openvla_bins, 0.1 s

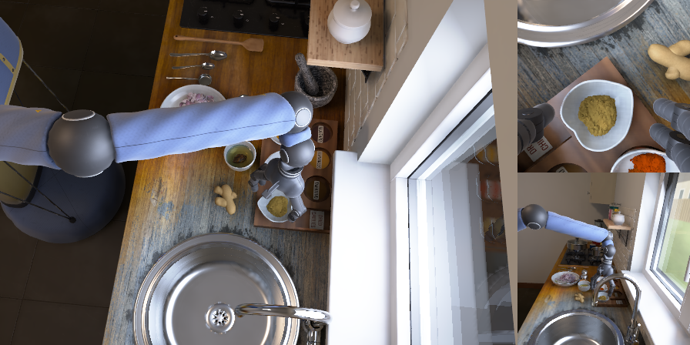R 45 74 1282, -16 47 87, -69 -68 24, 108, tips 0 -66 177, 15 64 178, -15 64 178. Base. Camera 2214, 2 -35 -94

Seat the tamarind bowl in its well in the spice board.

117 123 126 125 120 111 181 128 128 128 128 128 128 128 128 128 128 128 128
